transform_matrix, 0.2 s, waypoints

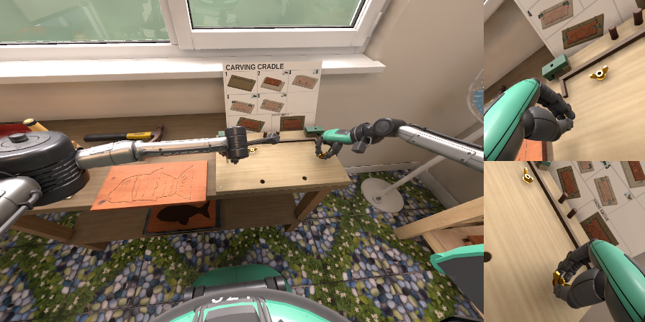R 513 -373 36, 0 0 -100, 83 55 0, 9, tips 15 34 125, 24 58 126, 6 58 126, -10 41 59, -22 40 54. L 502 -29 54, 0 -1 -100, -99 -14 0, 0, tips 15 -42 124, 24 -52 125, 6 -51 125, -10 -41 61, -22 -40 55. Base. Head -6 44. Camera 141 -9 511, 61 -8 -79, -10 -99 1
right matrix: -0.555 0.832 0.002 0.513 0.832 0.555 0.000 -0.373 -0.001 0.001 -1.000 0.036; gripper: 0.009; thumb: 0.015 0.034 0.125; index: 0.024 0.058 0.126; middle: 0.006 0.058 0.126; ring: -0.010 0.041 0.059; little: -0.022 0.040 0.054
left matrix: 0.145 -0.989 0.002 0.502 -0.989 -0.145 -0.006 -0.029 0.006 -0.001 -1.000 0.054; gripper: 0.000; thumb: 0.015 -0.042 0.124; index: 0.024 -0.052 0.125; middle: 0.006 -0.051 0.125; ring: -0.010 -0.041 0.061; little: -0.022 -0.040 0.055
base: 0.000 0.000 0.000
head: -0.106 0.767

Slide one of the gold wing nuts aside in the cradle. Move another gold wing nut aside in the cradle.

right matrix: -0.548 0.837 0.001 0.511 0.837 0.548 0.000 -0.374 -0.001 0.001 -1.000 0.036; gripper: 0.000; thumb: 0.016 0.042 0.123; index: 0.024 0.054 0.124; middle: 0.006 0.055 0.124; ring: -0.011 0.041 0.059; little: -0.021 0.040 0.054
left matrix: 0.145 -0.989 0.002 0.502 -0.989 -0.145 -0.006 -0.029 0.006 -0.001 -1.000 0.057; thumb: 0.015 -0.045 0.123; index: 0.023 -0.050 0.124; middle: 0.006 -0.048 0.124; ring: -0.010 -0.041 0.060; little: -0.021 -0.040 0.055
